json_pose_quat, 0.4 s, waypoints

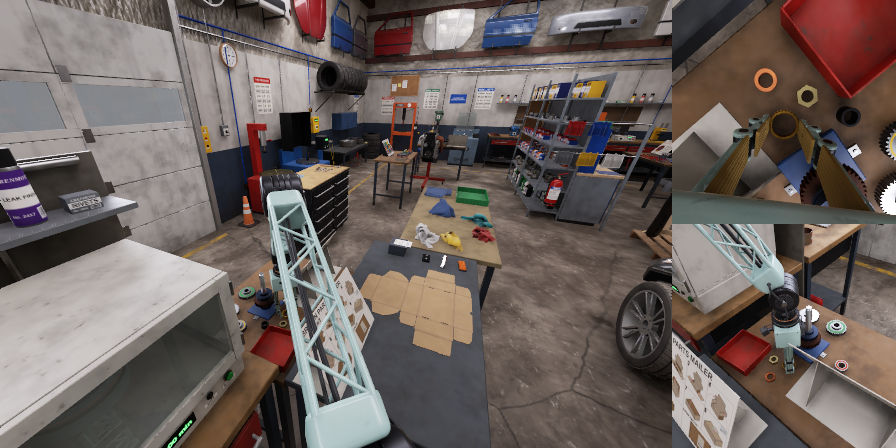R 634 -678 31, -1 1 -100, 71 71 0, 56. Camera 16 125 989, 36 -83 -43, -92 -40 0
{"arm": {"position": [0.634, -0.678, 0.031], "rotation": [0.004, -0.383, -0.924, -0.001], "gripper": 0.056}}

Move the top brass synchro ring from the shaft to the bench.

{"arm": {"position": [0.635, -0.678, 0.026], "rotation": [-0.001, -0.383, -0.924, -0.002], "gripper": 0.072}}
